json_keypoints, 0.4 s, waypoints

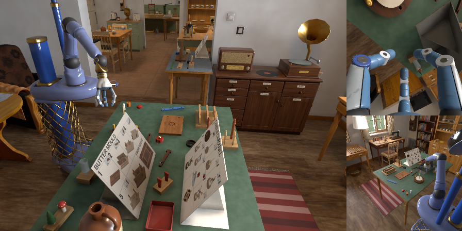R 466 -430 235, 18 -43 -88, 45 -76 47, 40, tips 0 -28 147, 24 14 147, -24 14 147. Base. Camera 942 -1521 801, -7 87 -49, 100 9 1
{"arm": {"points": [444.9, -377.8, 340.9, 453.0, -406.9, 220.9, 479.8, -452.7, 248.8], "thumb": [0.0, -27.7, 146.7], "index": [24.2, 14.4, 147.1], "middle": [-24.2, 14.2, 146.8]}, "base": [0.0, 0.0, 0.000]}

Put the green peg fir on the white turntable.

{"arm": {"points": [403.6, -478.0, 349.6, 407.9, -482.4, 226.1, 443.4, -527.2, 243.3], "thumb": [0.0, -27.5, 146.8], "index": [24.3, 14.4, 147.0], "middle": [-23.8, 14.0, 146.6]}}
